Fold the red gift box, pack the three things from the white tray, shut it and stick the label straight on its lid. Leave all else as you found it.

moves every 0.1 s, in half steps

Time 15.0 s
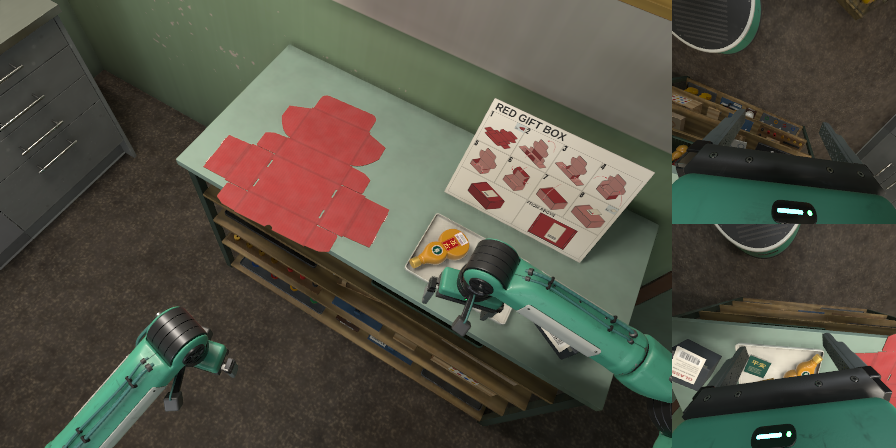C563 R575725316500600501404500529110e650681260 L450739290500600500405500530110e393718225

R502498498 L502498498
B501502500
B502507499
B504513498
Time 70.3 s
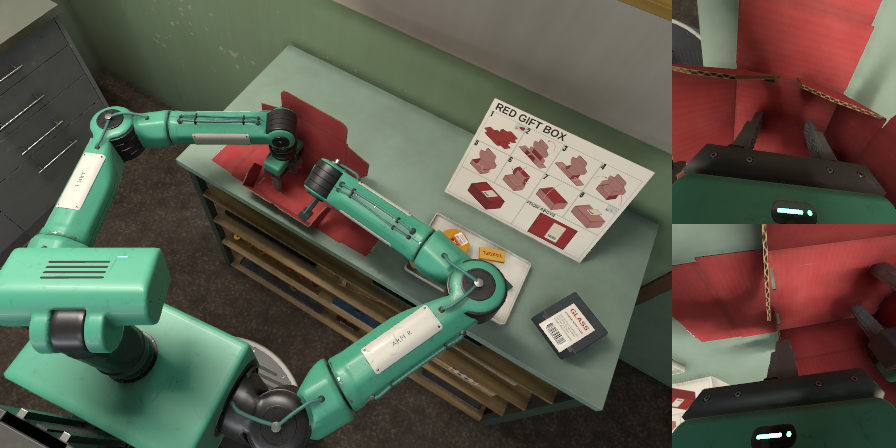C563 R519749402517587547413491548000e575693312 L483765417500600500554500584062e391714413

L494462500
L479428492500500500500
L459416483500504500500e464456503
L442422477500506500500e446460504
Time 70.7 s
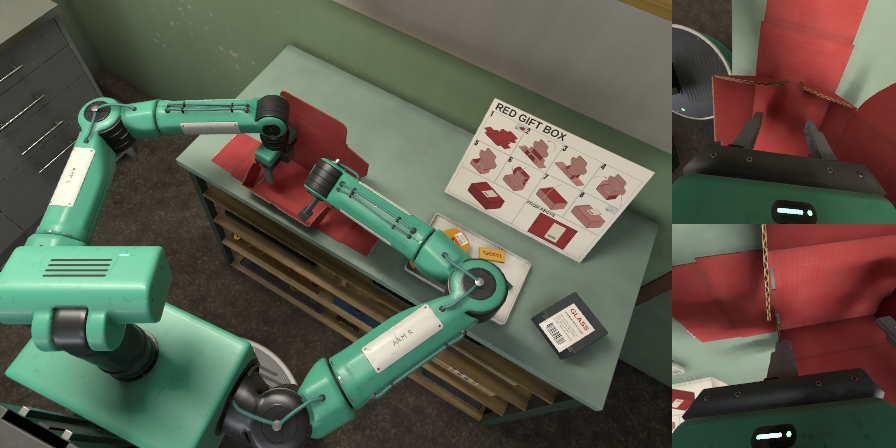C563 R518749402517587547413491548000e575693312 L477751414500600500555500584062e387708413

L431438479500506500500e440468501
L436466495500504500500e440490501
L447492512e454502500
L472510524
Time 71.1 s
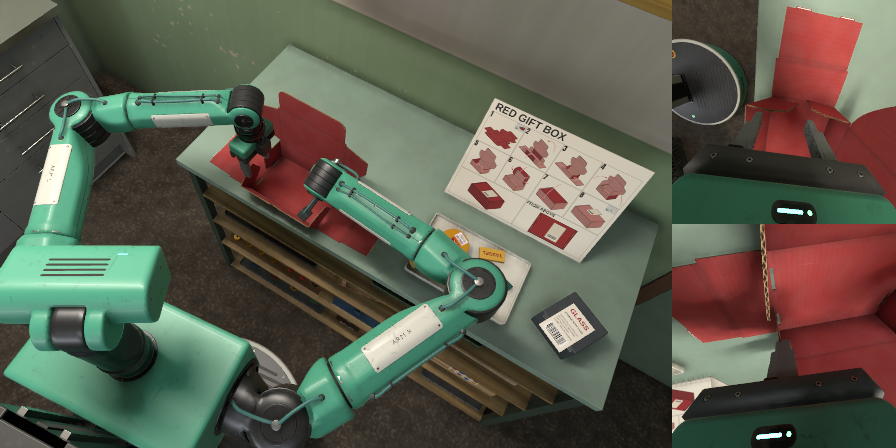C563 R518749402516587547413491548000e575693312 L465745414500600501557500582062e374704414

L496520526
L514514527500502500500
L520512528
L520518526
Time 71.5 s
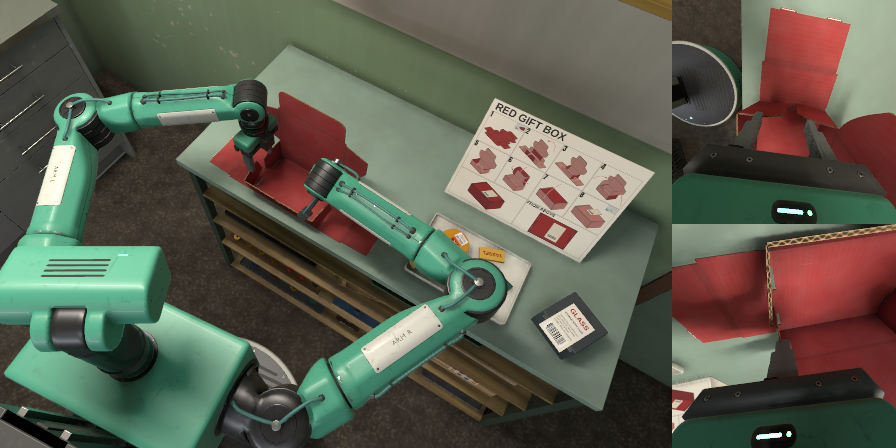C563 R518749402516587547413491548000e575693312 L467747420500600500557500582062e376705414

L516522521
L515528517
L513530513
L508526505
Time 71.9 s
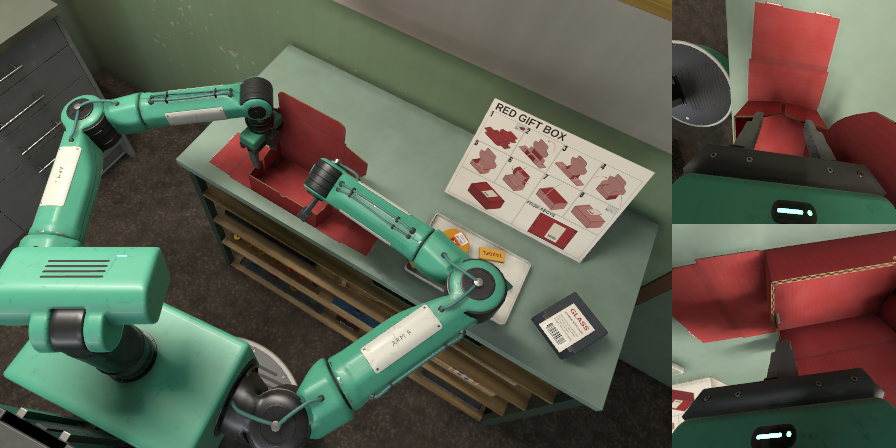C563 R518749402516587547413491548000e575693312 L470749424500600500558500582060e379706414

hold
hold
R499490490494498504500
R506466478488500505500
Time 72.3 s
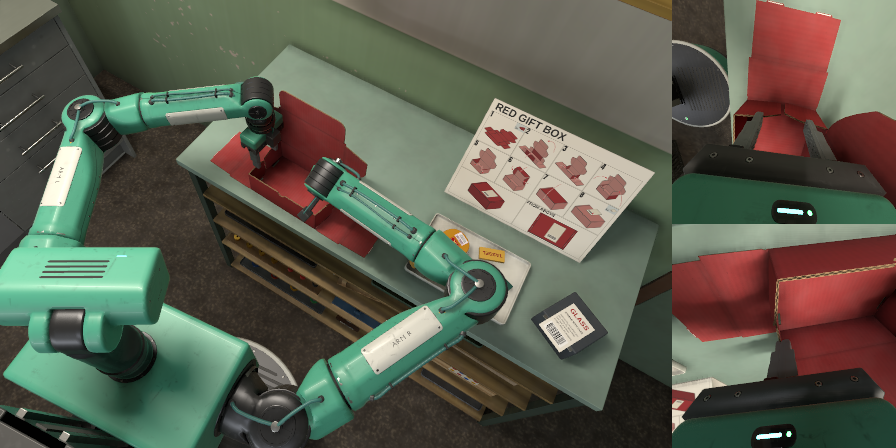C563 R518748401515588544412491547000e575693312 L471749424500600501558499582061e379706414

R527462466479502508500
R548476452471506512500 L498526500
R554490448467506513500
R554494448465506513500e514496469
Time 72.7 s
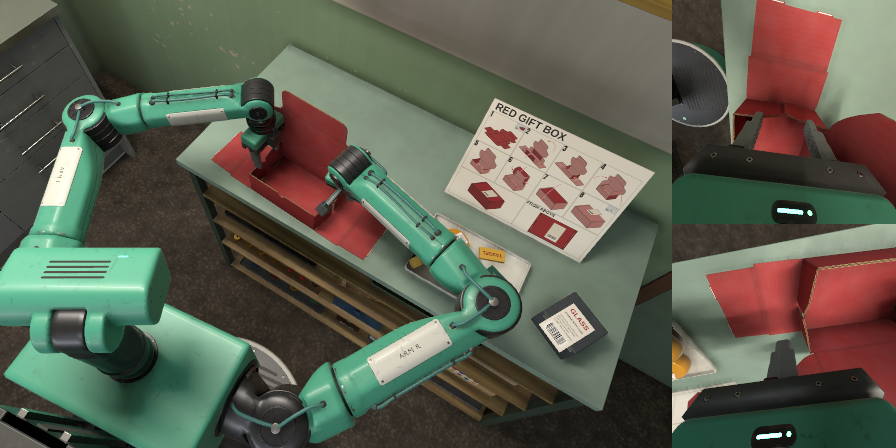C563 R527743392509596527415494552000e578691304 L471749424501600502558498581061e379706414

R556498446463506511500e512498473
R561504445465504509500e514504469
R569524443472504504500
R568540447478504496500
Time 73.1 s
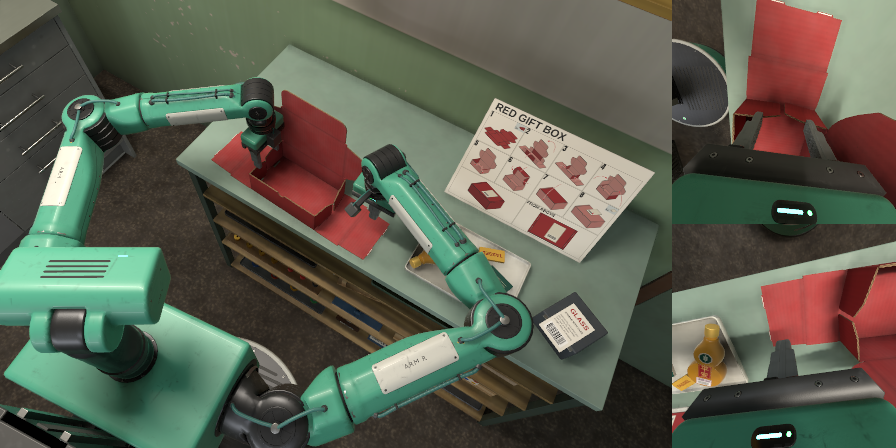C563 R542746378504600501417502555000e582692297 L471749424501600502558498581061e379706414

R555554458485502493500
R540558471492500493500
R521560486
R506556496498500498500e502518502
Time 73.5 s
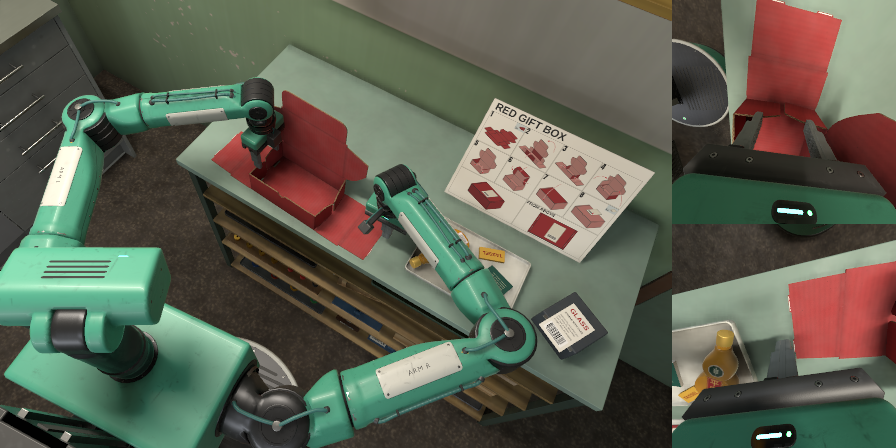C563 R550757373507600496417508555000e585698292 L471749424501600502558498581061e379706414

R496548502e499512508
R489534507
R483520511
R479506514
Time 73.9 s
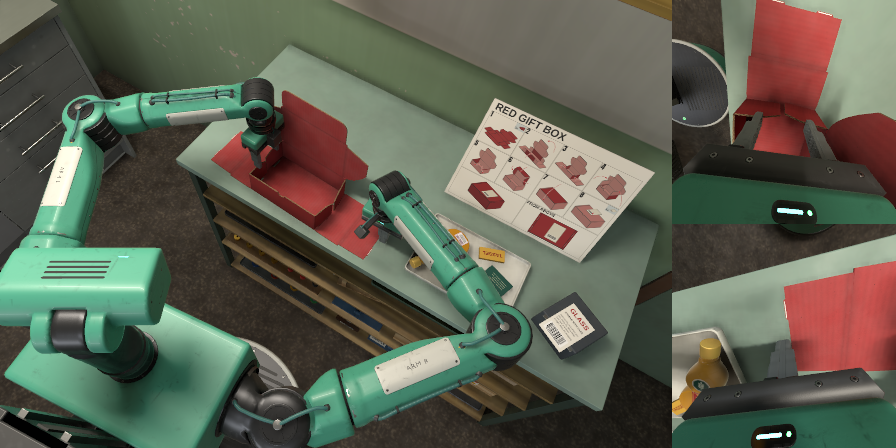C563 R548765374508600495417509556000e584700294 L471749424501600502558498582061e379706414

hold
hold
R489500507
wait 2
R489494507502502502500
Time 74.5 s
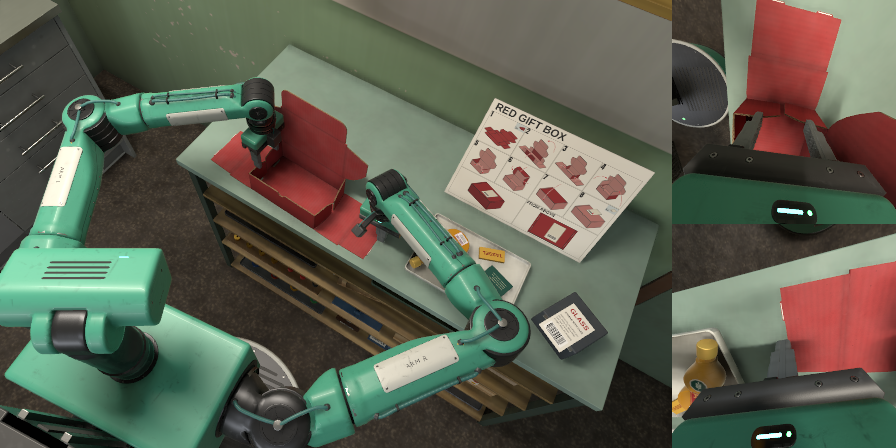C563 R548765374509599494418510556000e584700296 L471749424500600502558498582061e379706414

R487488509504506504500
R487478509507506509500
R487470509511502515500
R485464511518500523500
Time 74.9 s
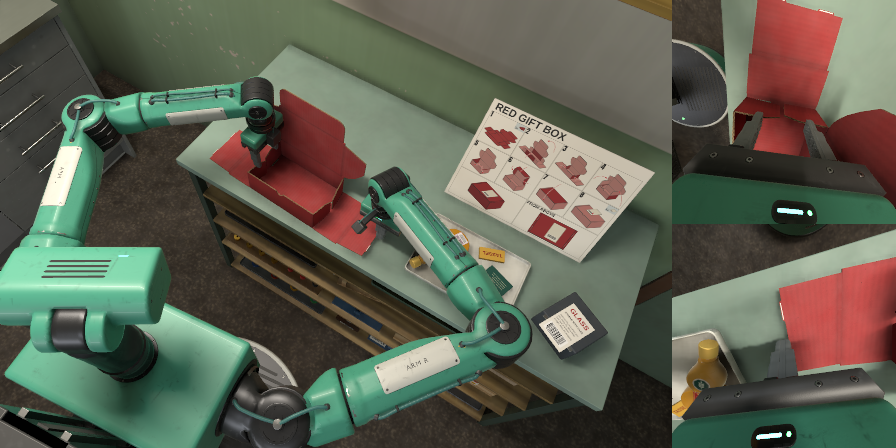C563 R547762375504600497419504559000e584699293 L471749425500600502557498582061e379706414

R479462514522500530500
R475464516524500532500
R470468520524498532500e508508469
R464472525522498528500e506508480
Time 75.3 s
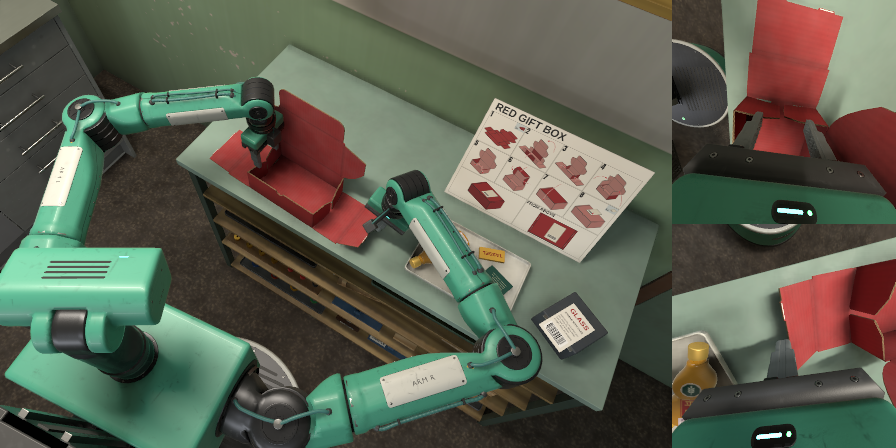C563 R544755377485598511421481558000e587701285 L471749425500600502557498582061e379706414

R460480527518500523500
R462500527513500519500
R466510523509500513519
R473492516506500506500
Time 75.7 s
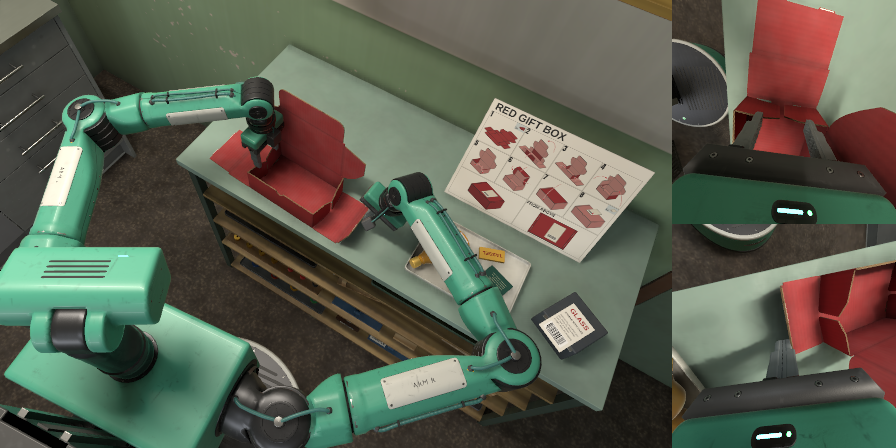C563 R536752383469592523425462554010e587704285 L471749424500600502557499582061e379706414

R477474512504500504532
R479470508504500504500
R479474508502500504524
R475480514502500502500
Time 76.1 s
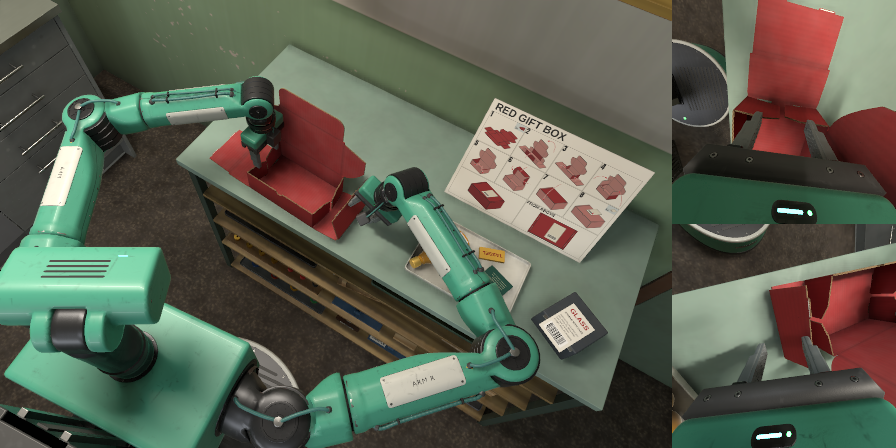C563 R532748384467591525426459554052e587703286 L471749425500600501557499582063e379706414

R468488522502500502512
R456498529504500504500e489496535
R445506534504500504500e487500543
R449516530e487504541
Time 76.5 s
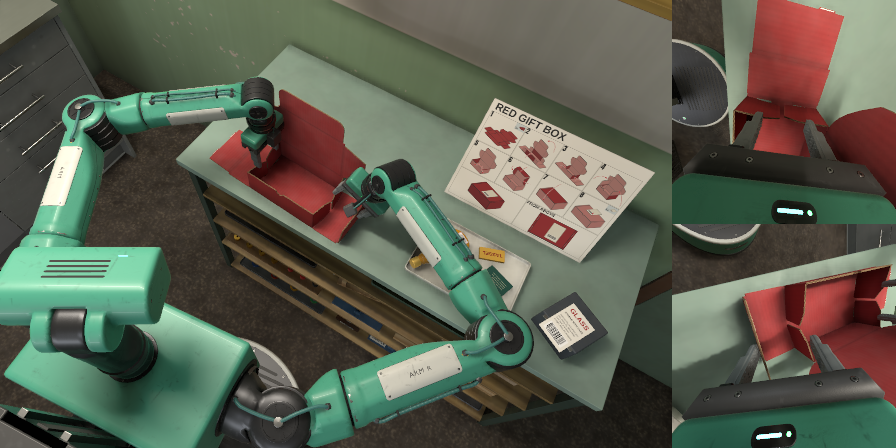C563 R523746390465590527428456553075e585702294 L471749424500600502557499582061e379706414

R458522523502500502500e487504535
R475516512e492508521
Re497506508
R498500502
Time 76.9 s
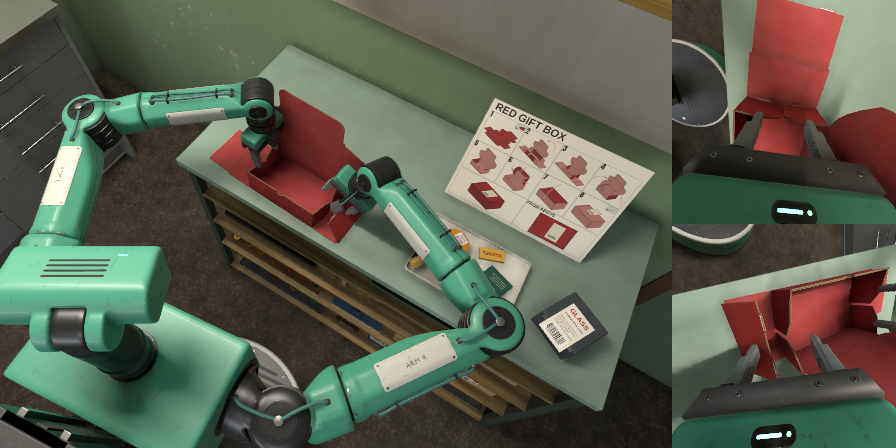C563 R518749393464589527428455552075e583703298 L471749424500600502557498582061e379706414

hold
R502498498500500500489
R524490480
R545480461500500502467
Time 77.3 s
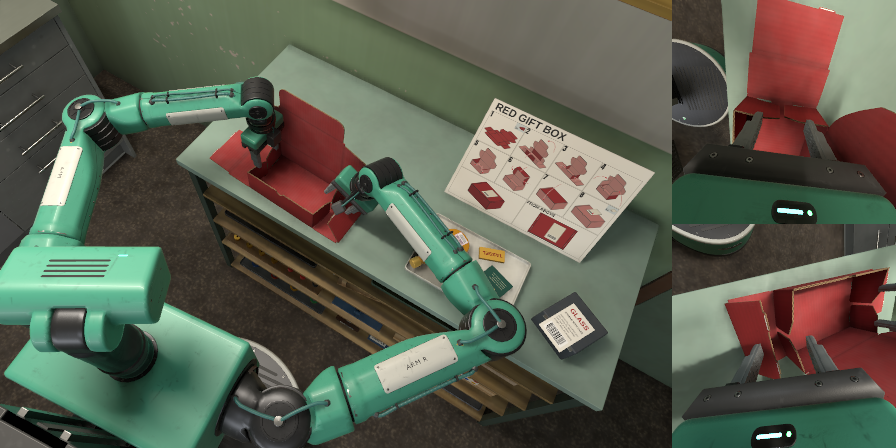C563 R520748392464589527428455552064e584703296 L471749424500600501557499582061e379706414

R560476449
R568480445500500500470
R570490447e515504431
R566504453498500500483e513506433
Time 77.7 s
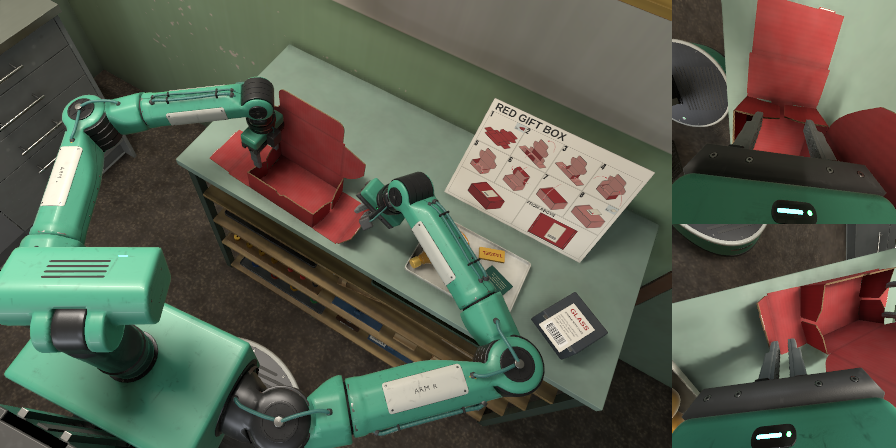C563 R534744380464589527428454552013e588704280 L471749424500600502557499582061e379706414

R559532459e508512444
R545558465
R511564493
R472554520
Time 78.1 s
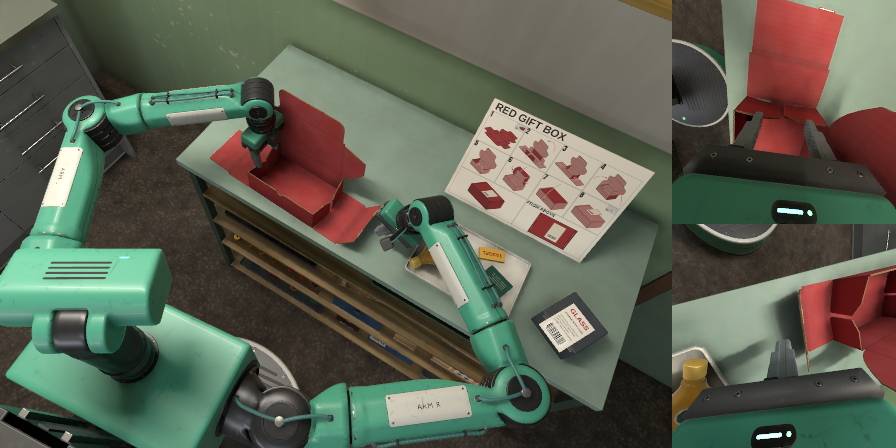C563 R543755374463589527428454553000e590708271 L471749424500600502557498582061e379707414

R447532536
R441506541500500500510
R447476540502500500508
R455466533500500500521
